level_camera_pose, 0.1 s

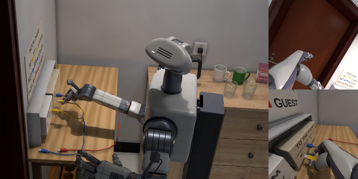R -279 1330 1842, -65 76 1, -2 -2 100, 3, tips 14 34 125, 16 60 125, 6 45 64, -10 42 56, -22 42 51. L -43 886 953, -41 24 88, 89 32 33, 96, tips 15 12 123, 21 -106 124, 4 -106 125, -13 -107 122, -28 -104 102. Camera 1421, 4 55 83, 100 -8 0
R430832710435576501498498600003t500500500i500500500m500500500r500500500l500500500 L489722488459524588589532533096t500500500i500500500m500500500r500500500l500500500

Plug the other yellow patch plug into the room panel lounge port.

R429832710435576500498498600000t502510497i501490497l501499500
